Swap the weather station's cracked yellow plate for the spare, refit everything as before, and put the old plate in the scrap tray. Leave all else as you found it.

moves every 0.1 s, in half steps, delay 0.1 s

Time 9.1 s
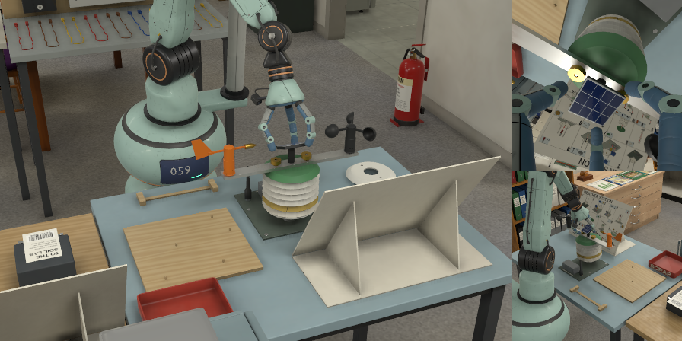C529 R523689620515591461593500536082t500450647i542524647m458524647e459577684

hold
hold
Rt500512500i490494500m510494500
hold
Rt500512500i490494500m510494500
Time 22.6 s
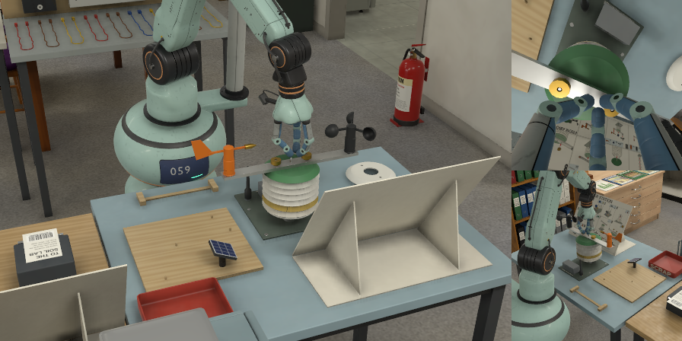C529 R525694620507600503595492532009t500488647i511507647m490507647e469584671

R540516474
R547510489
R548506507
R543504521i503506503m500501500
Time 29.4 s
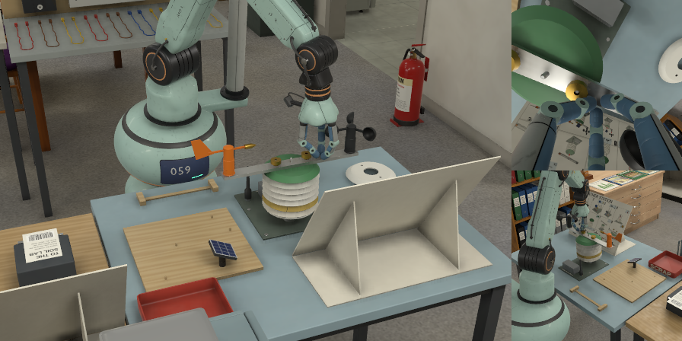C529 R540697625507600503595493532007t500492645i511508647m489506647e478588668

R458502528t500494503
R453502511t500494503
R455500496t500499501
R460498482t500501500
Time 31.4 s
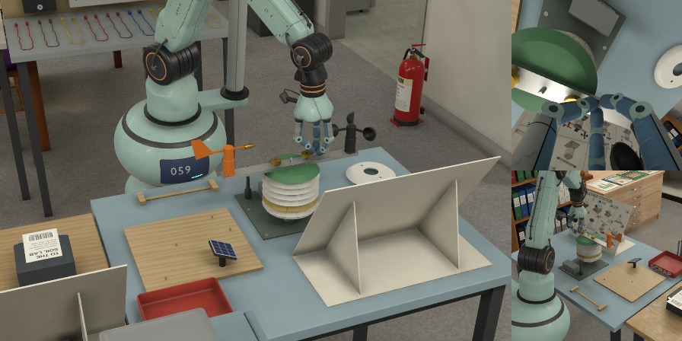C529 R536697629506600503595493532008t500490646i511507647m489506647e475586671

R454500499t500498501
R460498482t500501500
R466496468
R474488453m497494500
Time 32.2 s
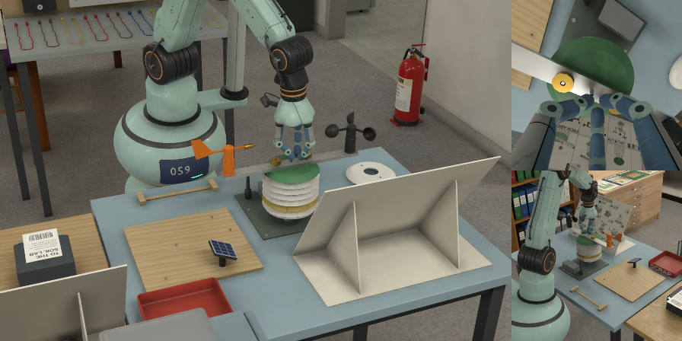C529 R526696618507600503595493532009t500487647i511506647m490507647e470585669

R549508488i499503500
R553504504i501505502
R552504514i504508503
R532502512i504507503
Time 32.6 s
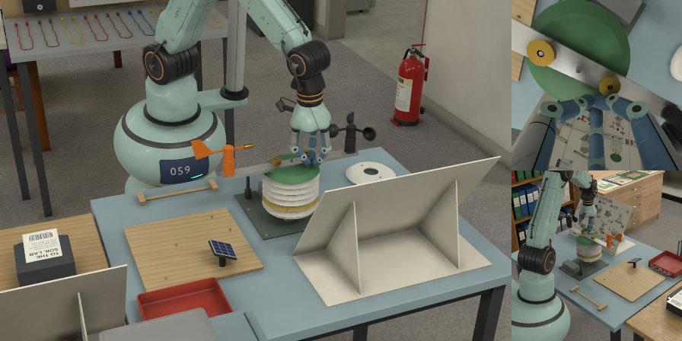C529 R536697616506600503595493532007t500488647i509503646m489506647e477590665

R509500504i501503501
hold
Ri500499500
Ri499499499
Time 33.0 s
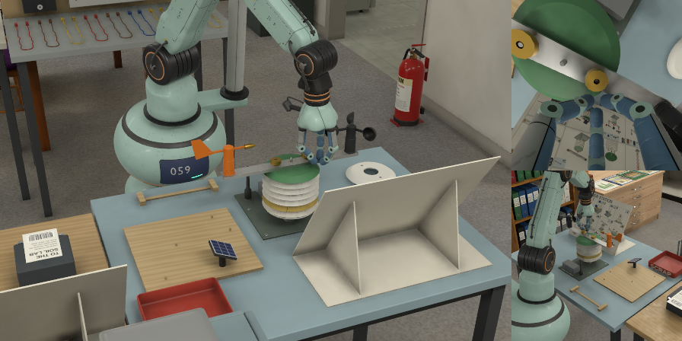C529 R539697617506600503595493532010t500488647i511507647m489506647e479591665

R502500508
R506500527
R504498545
R497498549
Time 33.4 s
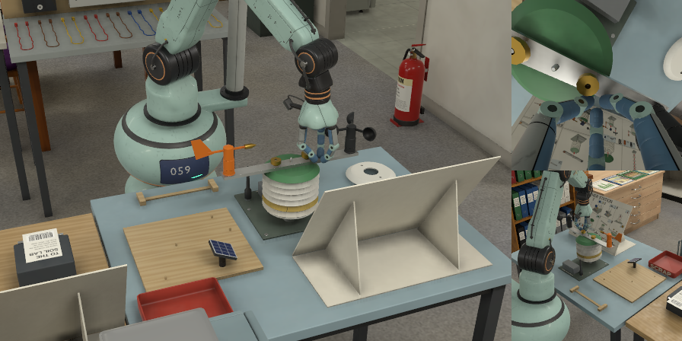C529 R540697621507600503595493532009t500488647i510506646m489506647e478590666

R482502547
R467504536t500496501
R457502523t500493502
R454500507t500493502
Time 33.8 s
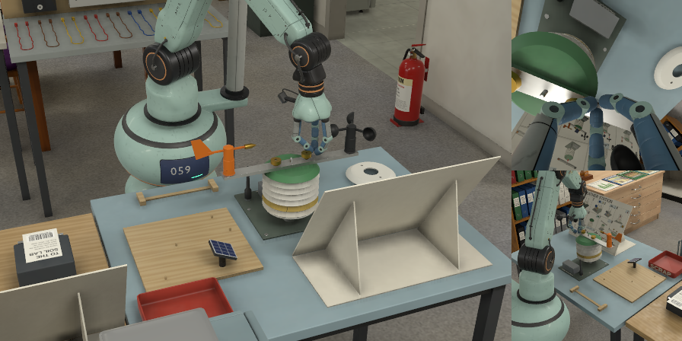C529 R535697629507600503595493532007t500490646i510506646m489506647e475586671

R455500494t500499501
R460500478t500501500
R467496464m499496500
R480486450m494491501
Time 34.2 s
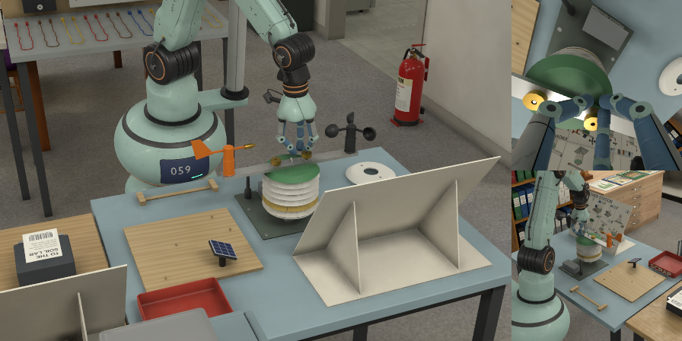C529 R527697628507600503594492532010t500487647i510506646m498514644e470583673

R497488445m488492503
R517506449m490496503
R531518462m498500501
R542512478m501502500
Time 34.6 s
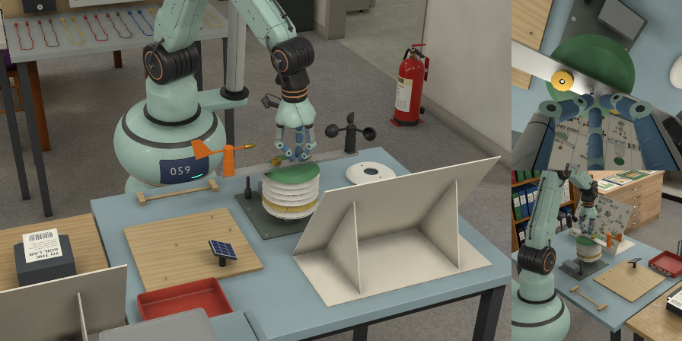C529 R527696617507600503595493532009t500487647i510505646m488504647e471586668

R548504495
R554504508i503506503
R546504514i505506504
R523500508i502502501
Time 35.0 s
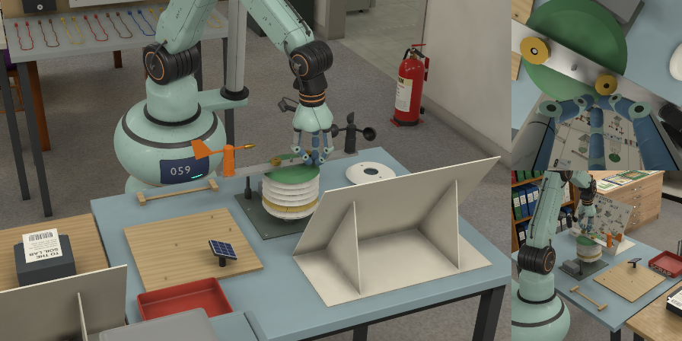C529 R537697616506600503595493532008t500487647i510506646m489506646e477590665

Ri501500500
Ri500499499
hold
R501500502
hold
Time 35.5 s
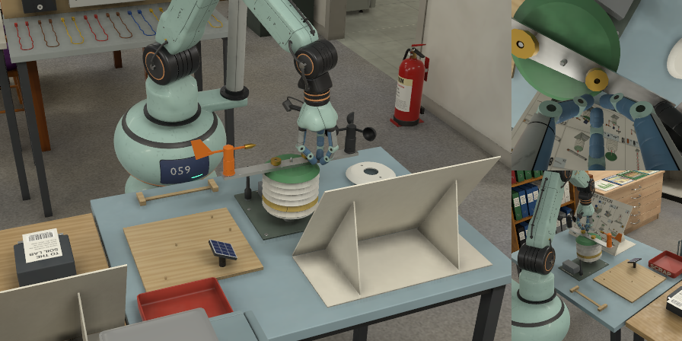C529 R539697617507600503595493532009t500487647i511507646m489506646e479591665

hold
R500488500
R500472500
R484454494501510502500
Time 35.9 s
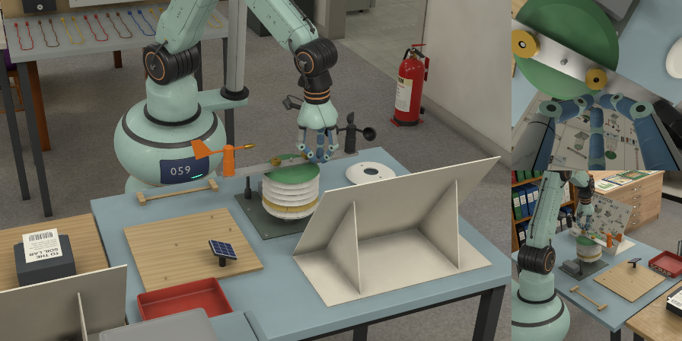C529 R539695617507600503595493532009t500487647i511507646m489506646e478590665

R461442486499526504500
R445450480500550506500
R437472476499578511500
R435494475497592513500
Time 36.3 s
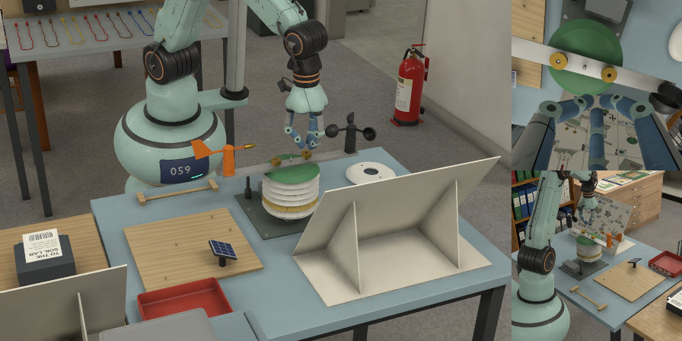C529 R530685614504600501600496504009t500487647i511507646m489506646e472586669

R435510475495596512500
R438532478494578510500
R443554481496552507500
R463558486497526505500
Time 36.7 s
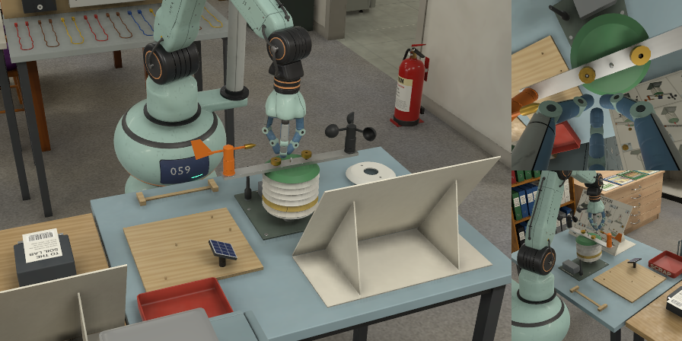C529 R516689608495600498583503444009t500487647i511507646m489506646e469585668

R486546494499510502500
R498528501
hold
hold
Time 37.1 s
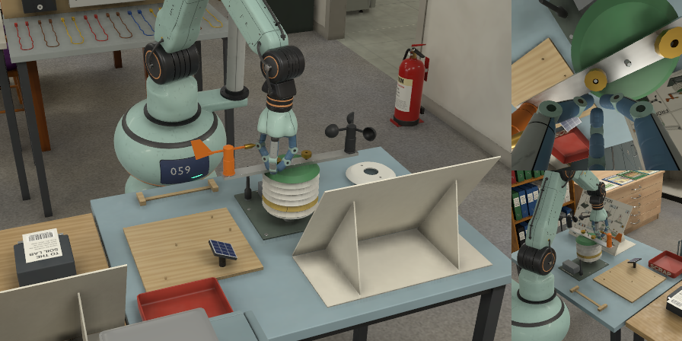C529 R512698607493600498578504437009t500487647i511507646m489506646e470587665

hold
R521500507
R539498514
R540496524
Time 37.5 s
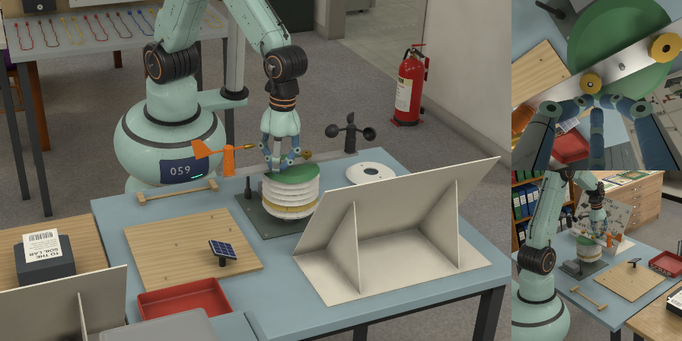C529 R515697608493600498578504437009t500487647i511507646m489506646e471587665

R533494534
R519486546
R504482551
R488496545
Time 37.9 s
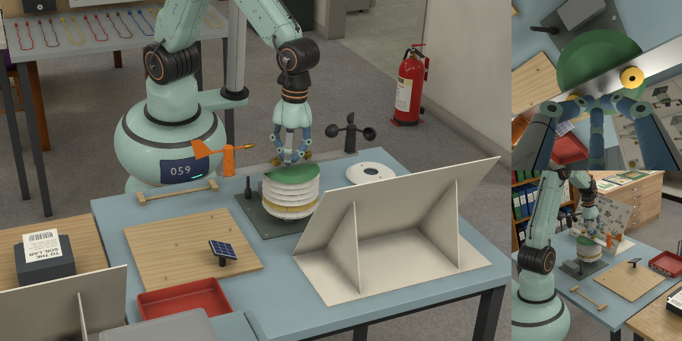C529 R521695616493600497578504438009t500488646i511507646m489506646e472586668

R474516539
R461518524
R455510509
R452504491m496498502
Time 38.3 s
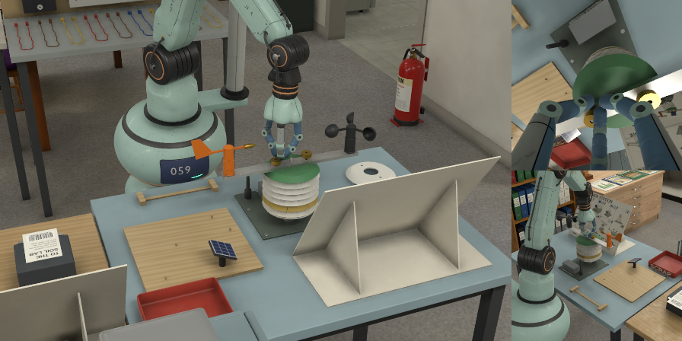C529 R515697623494600497578503438007t500487647i511506646m496509644e468583673

R454504476m492500504
R464504462m489501505
R479502456m493500502
R498500455500500500500m498499500
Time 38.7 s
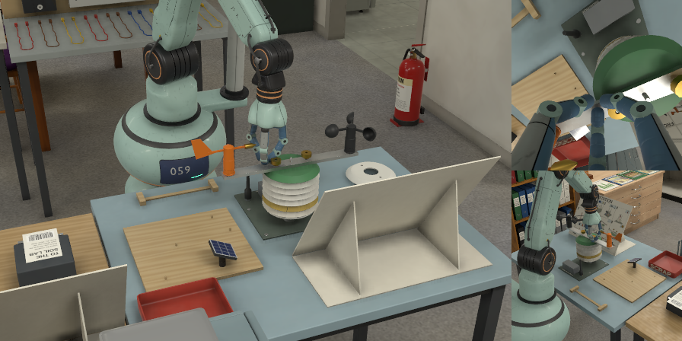C529 R506697617494600498578504438010t500487647i513505646m489507647e465582672

R514500454i497503500m501500499
R532500458i495509501
R543504469i499513504
R549504488i502513504
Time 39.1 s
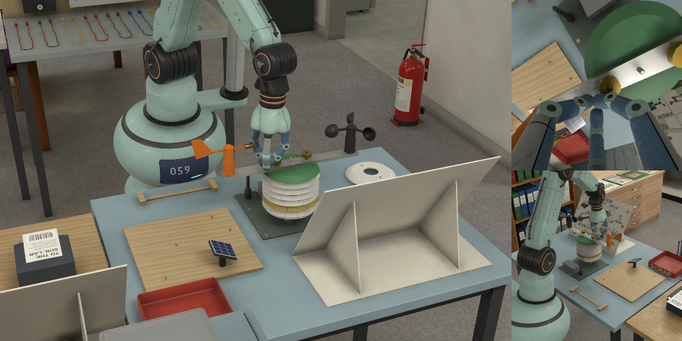C529 R510697609494600498578504438007t500487647i508501644m489507646e468585667

R547500505i502504502
R539498520i501499500
R532496532
R521486546
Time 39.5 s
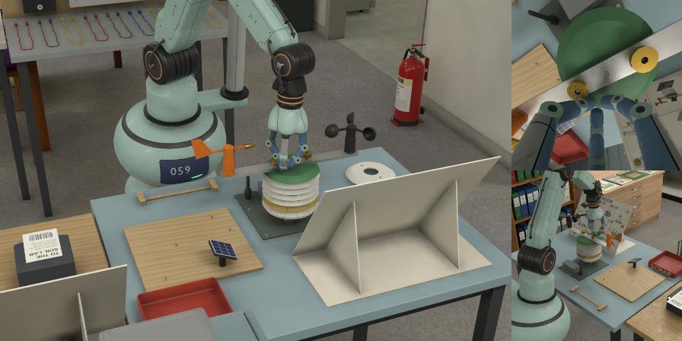C529 R519697611493600498578504438008t500490645i511508647m489507646e473588665

R504480551
R486496546
R474516539
R461518525i502499501
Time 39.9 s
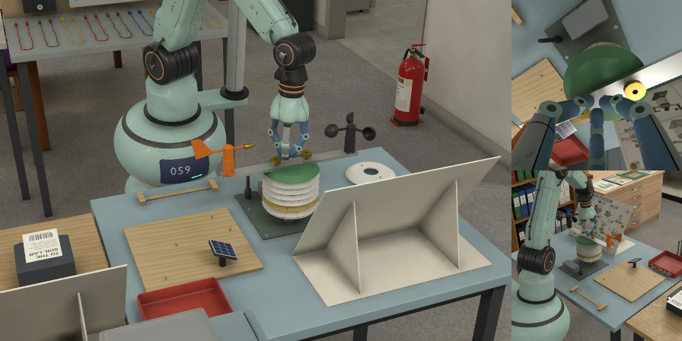C529 R519695621494600497578503438008t500487647i509507646m489507646e470584671

R455510509
R452504491i501500500m496498502
R454504476m491497504
R466504462m489500506
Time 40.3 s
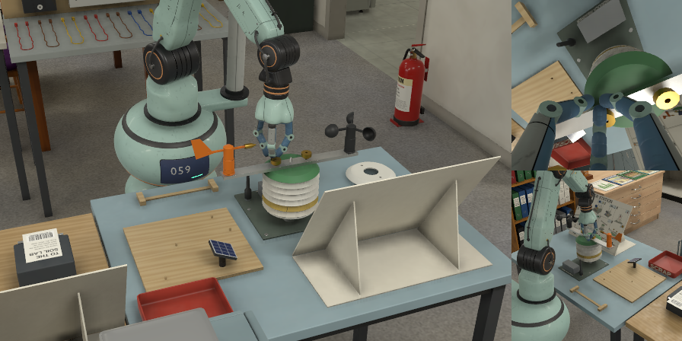C529 R510697622494600497578503438005t500487647i511506647m496505643e466582674

R479502456m494500503
R498500455m499500500
R512500453i497503500
R530500458i494510501m502501499
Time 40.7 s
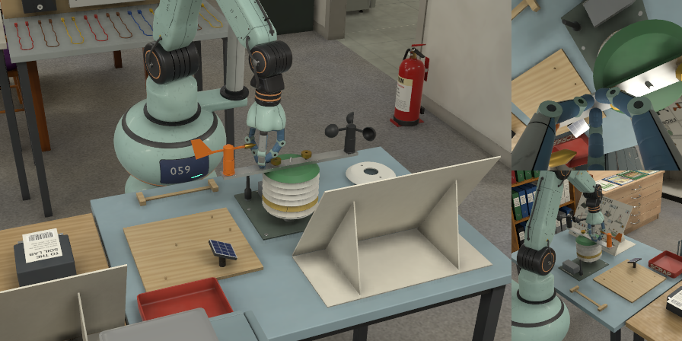C529 R506697614494600498578504438011t500487647i514495645m488505647e466583670

R545504469i498514504
R553506487i501514504
R549502505i502505502
R539496520i502500500
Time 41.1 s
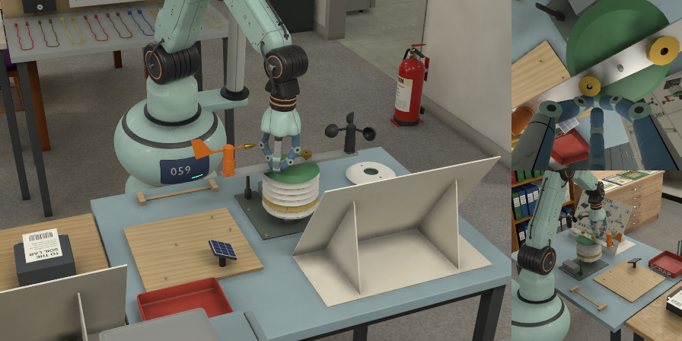C529 R515697608493600498578504438009t500487647i509508647m489507647e471587665

R531494535i501498500
R519488545
R504482551i500499500
R488496545
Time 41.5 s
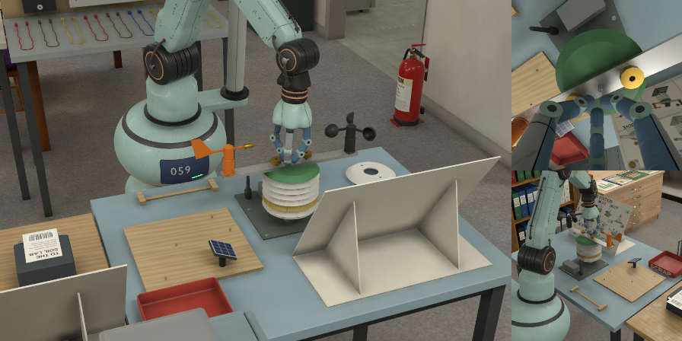C529 R521695616493600497578504438009t500488646i511507647m489507647e472587668

R474514539
R461516524i500497499
R453508509m499499500
R450506491m495498501
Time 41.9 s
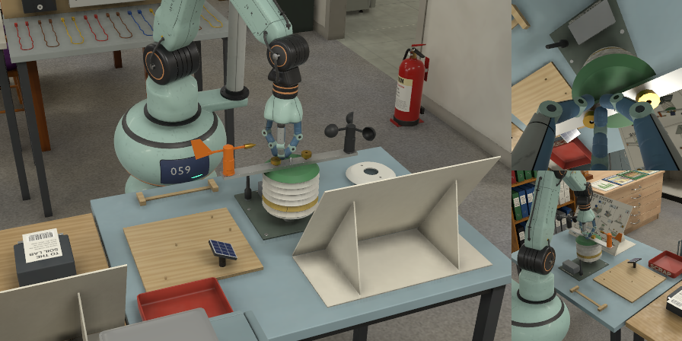C529 R515697623494600497578503438008t500487647i511506647m496510644e468583673

R454504476i499500500m490497504
R466504462m488501505
R481502455m493501503
R498500455m499500500
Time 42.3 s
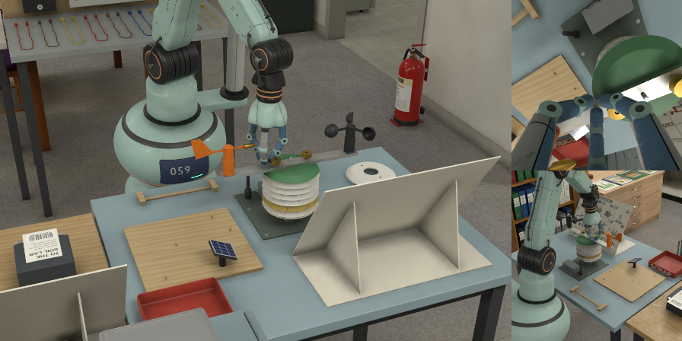C529 R506697618494600498578503438010t500487647i512504647m488506647e465582673

R512500453i498503500
R528500453i496510501m502500499
R539504460i499514503
R529506479i502514503
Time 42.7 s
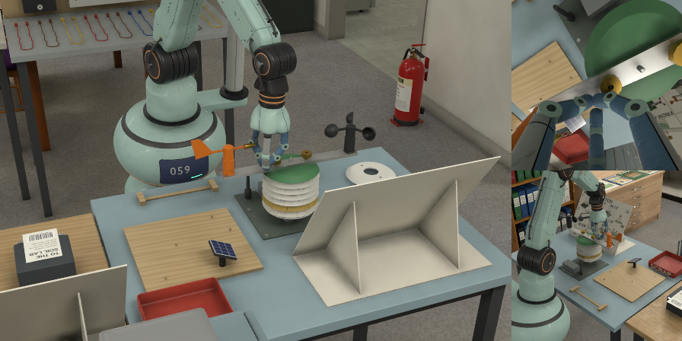C529 R509697608494600498578504438007t500487647i509501645m488506647e468585667

Ri501503501
R500498500i501499500
hold
R504500501
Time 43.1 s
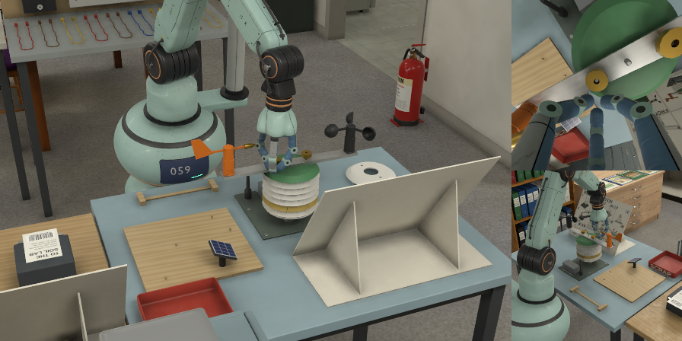C529 R512697607494600498578503438010t500487647i511508647m489506647e470587665

R521500509i500499500
R538500516
R541500526
R533496534
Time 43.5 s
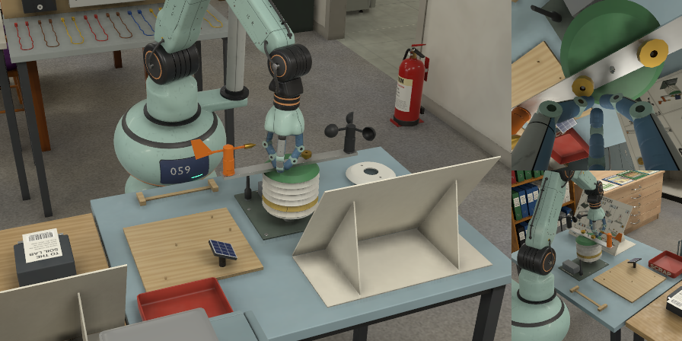C529 R517697609494600497578503438008t500489646i511506647m489506647e472588665

R517488545
R504482551
R488496545
R474514539
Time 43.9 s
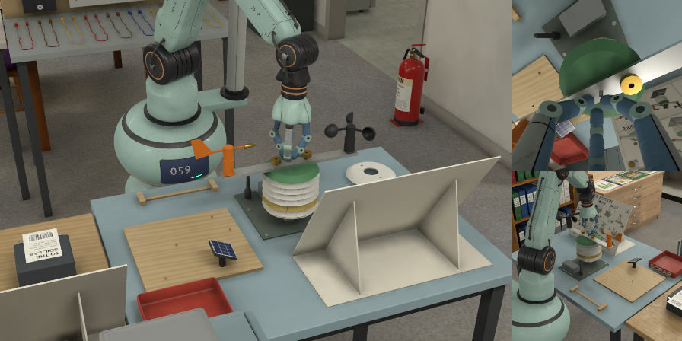C529 R520695619494600497578503438009t500488647i511507647m489506646e471585670

R460516526
R453508509
R450506491m496498502
R453504474m490497504
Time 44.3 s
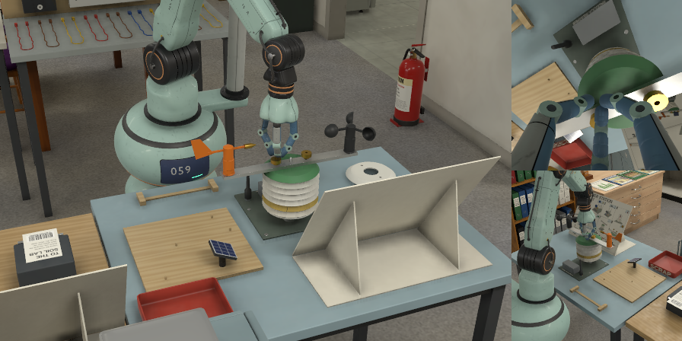C529 R512697623494600497578503438006t500487647i512506647m499507643e467582674

R466504462m488501506
R481502455m492500503
R498500455m498500501
R512500453i499504500m501500499
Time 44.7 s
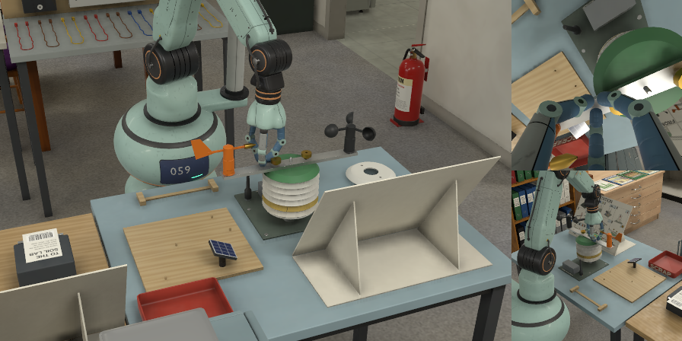C529 R506697616494600498578504438011t500487647i513500646m487506648e465583672

R530502458i497509501
R544504471i500513503
R551506488i503513505m501500500
R549502503i502505502
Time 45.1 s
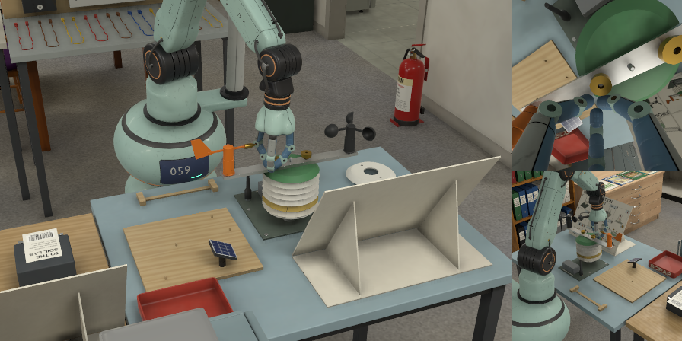C529 R513697608494600498578504438008t500487647i509506646m489506647e469586666

R539498520i501500500
R531496535i500497499
R519486546
R504482551
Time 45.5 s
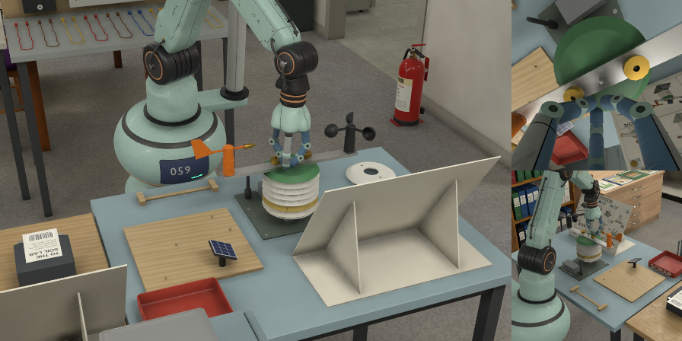C529 R520696613493600498578504438007t500491645i511507647m489506647e473587666

R488496547
R474514539
R461516525i502499501
R453508509
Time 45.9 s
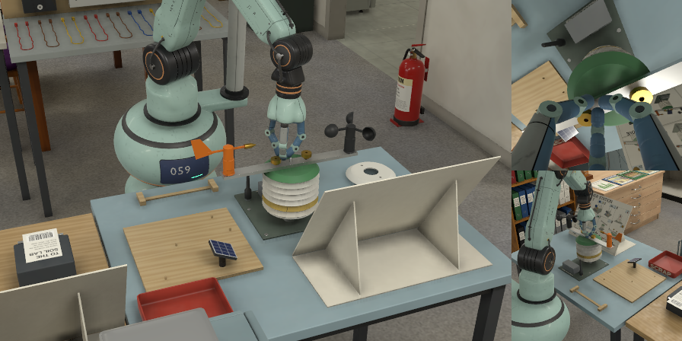C529 R517696622494600497578503438008t500487647i510506646m492509646e469584672

R450506491m495498501
R452504476m490499504
R464504460m487501506
R481504454i499501500m491500503
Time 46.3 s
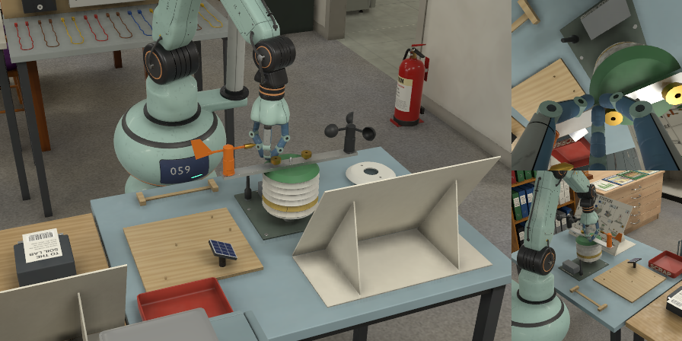C529 R507697620494600497578503438008t500487647i511506647m492507646e465582674

R498500455m498499500
R512500453i499504500
R532502458m502500499
R545504469i500513504
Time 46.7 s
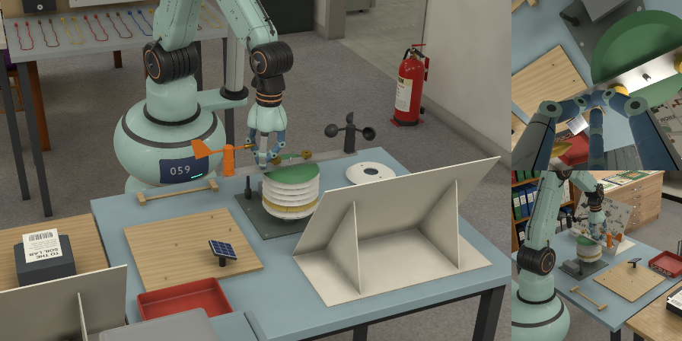C529 R507696611494600498578503438010t500487647i510494643m488506647e466584669

R553506487i503514505
R549504505i502510503
R539498520i500502500
R533496534i500499500
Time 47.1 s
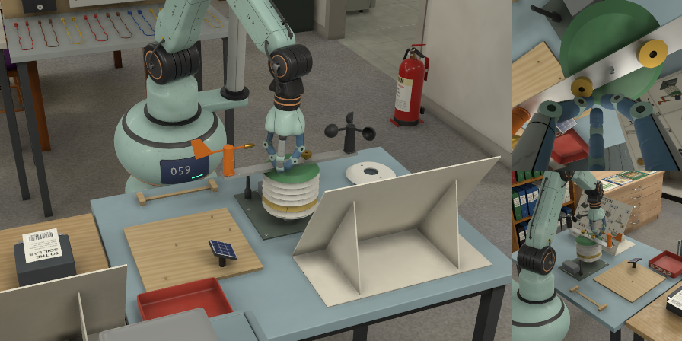C529 R517697609493600498578504438009t500489646i511509647m489506646e472588665

R520488548
R504482551t500495502
R488494545t500498501
R474514539
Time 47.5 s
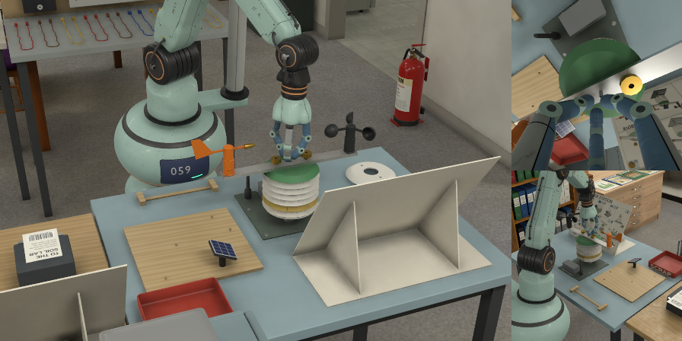C529 R520695619494600497578503438010t500487647i511507647m489506646e471585670

R461516524i499498499
R453508509
R448504494t500501500m494495502
R450504477m488494505
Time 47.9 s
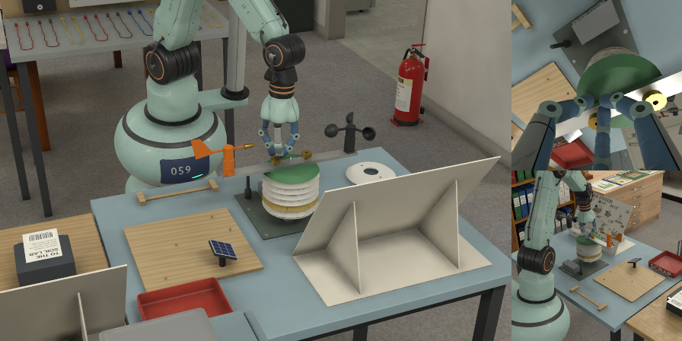C529 R513697623494600497578503438008t500487647i512506647m501510642e467582674

R464506460m485498507
R481502455m494501503
R498500455m500501500
R512500453i497503500m502501499
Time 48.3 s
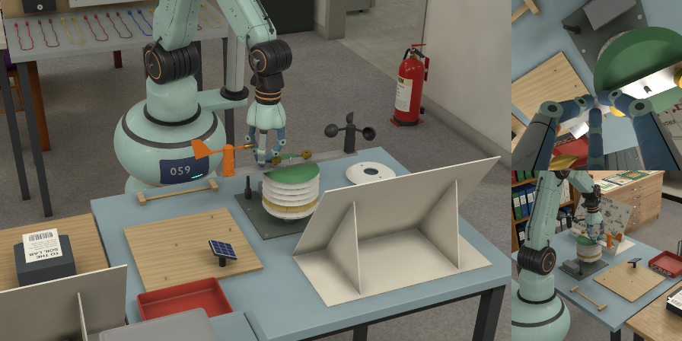C529 R506697616494600498578504438012t500488647i515500646m487505648e465583672

R530502452
R540504459i499513503
R529506479i502513504
Ri501506502
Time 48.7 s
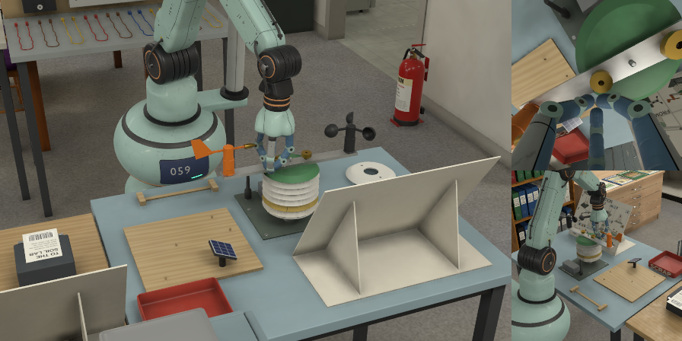C529 R512697607494600498578504438008t500488647i510504646m489506647e469587666

Ri500501501
Ri500499500
R504500501
R523500508
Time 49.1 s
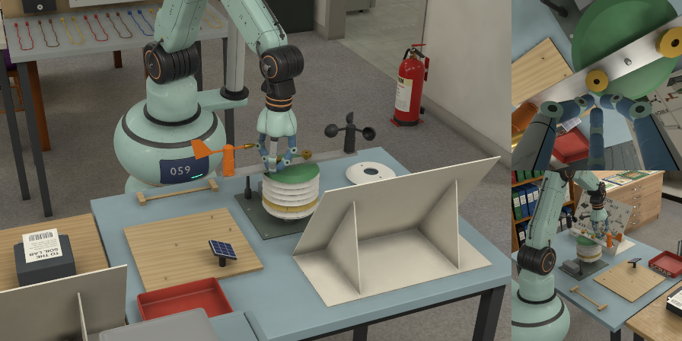C529 R512697607494600498578503438009t500488647i511507647m489506647e470587665

R538500516
R539500526
R533498534
R519488545t500496501
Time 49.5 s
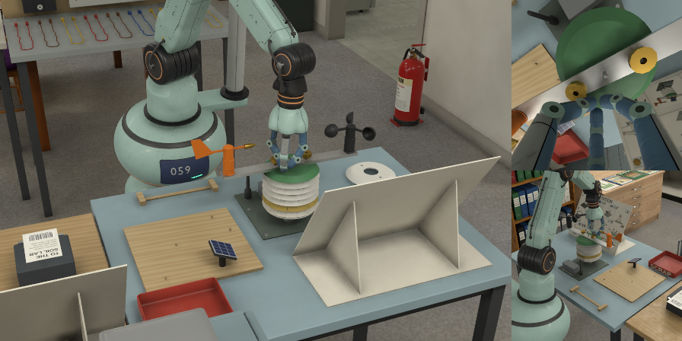C529 R519697611494600497578503438006t500492645i511507647m489506647e472588666

R503482549t500495502
R486496546t500498501
R474516539
R461516524t500501499i499498499
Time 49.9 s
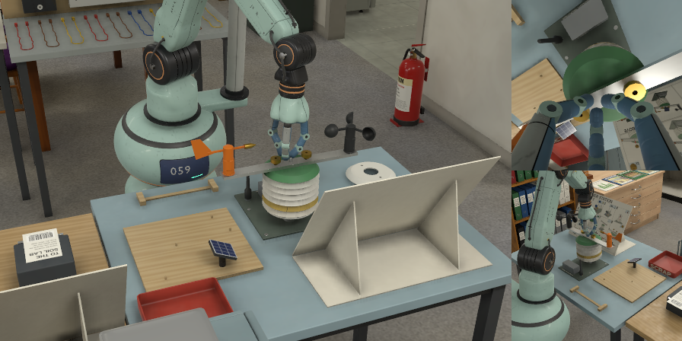C529 R519696621494600497578503438011t500487647i512508647m489506647e470584671

R452506507
R450504491m495498502
R452504476m489499504
R466504462m486501505
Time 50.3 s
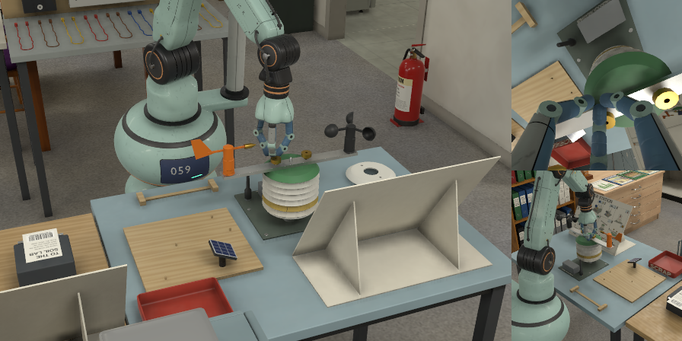C529 R510697622494600497578503438005t500488646i512506647m496505644e466582674

R481502455m493500502
R498500455m498499500
R512500453i497503500m502500499
R529502456m502500500
